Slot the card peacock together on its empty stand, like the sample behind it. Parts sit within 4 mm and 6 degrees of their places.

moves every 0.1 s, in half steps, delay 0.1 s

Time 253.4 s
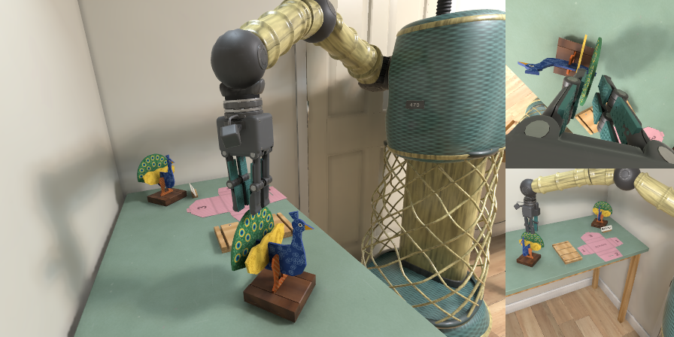C517 R497545357501600497415502553022e549456461

R504532499
R500516502
hold
hold
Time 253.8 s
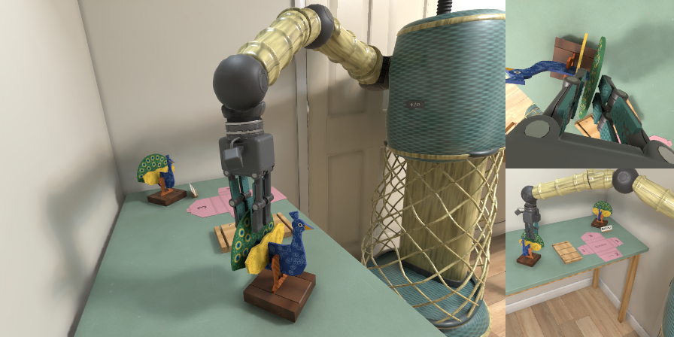C517 R497551356501600497415502553022e548459461

R502498499
hold
hold
R500500500500500500478
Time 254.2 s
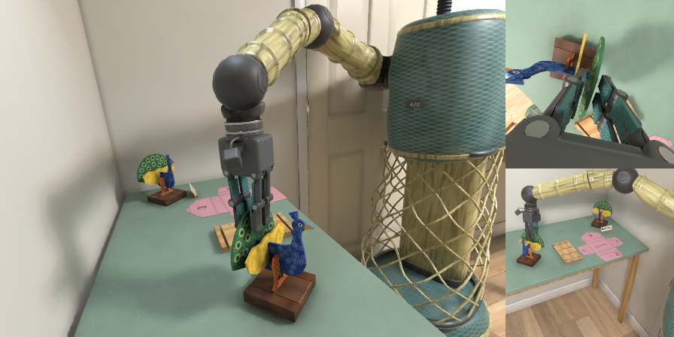C517 R497551356501600497415502553022e549459461

hold
hold
hold
hold
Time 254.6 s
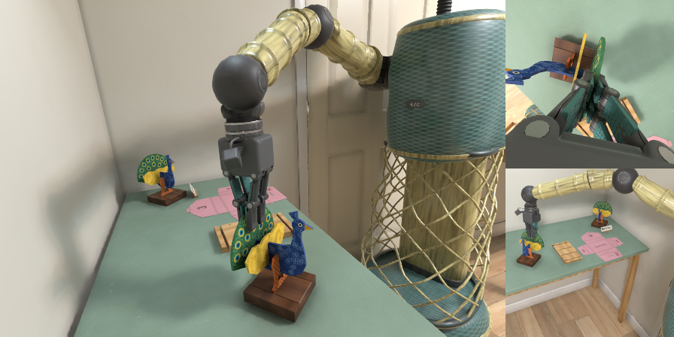C517 R497551356501600497415503553003e549459460

hold
R502500499503500503500
R508500494508500508500
R513498491512500511500
R515496489511500513500
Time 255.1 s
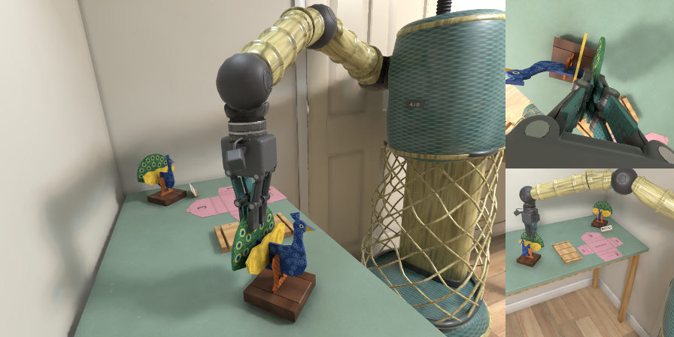C517 R498551355497600502415496553003e552459457

R513498491509500514500
R510498494507500512500
R507500496504500507500
hold
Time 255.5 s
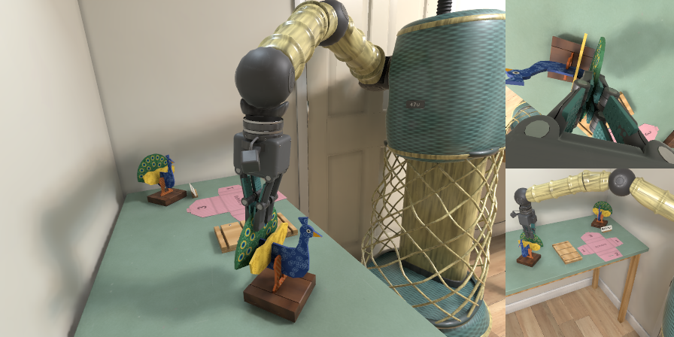C517 R500550354489599507416487553003e557458453

hold
hold
R495506505495500495500
R487510509493500488500
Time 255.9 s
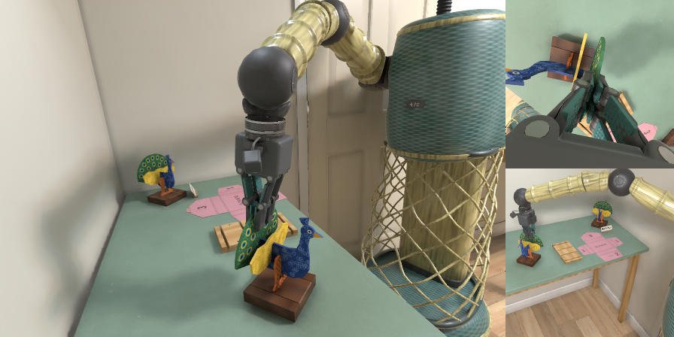C517 R500550354490599506416488553003e556458454

R483510510491500486500
R486510507493500488500
R493508504496500493500
R498506501499500496500
